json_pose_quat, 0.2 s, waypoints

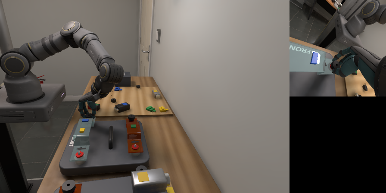R 360 -176 74, 0 0 -100, -84 55 1, 14, tips 6 24 103, 22 50 104, 0 51 105. Base. Camera 484 -784 424, 14 91 -40, 99 -13 5
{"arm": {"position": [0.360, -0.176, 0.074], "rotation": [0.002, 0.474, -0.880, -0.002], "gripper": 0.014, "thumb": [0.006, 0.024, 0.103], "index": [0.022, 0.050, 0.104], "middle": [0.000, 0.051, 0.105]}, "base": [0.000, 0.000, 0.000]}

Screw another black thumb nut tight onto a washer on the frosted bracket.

{"arm": {"position": [0.360, -0.176, 0.075], "rotation": [0.001, 0.433, -0.901, -0.002], "gripper": 0.001, "thumb": [0.022, 0.058, 0.086], "index": [0.016, 0.032, 0.095], "middle": [0.004, 0.034, 0.095]}, "base": [0.000, -0.001, 0.000]}
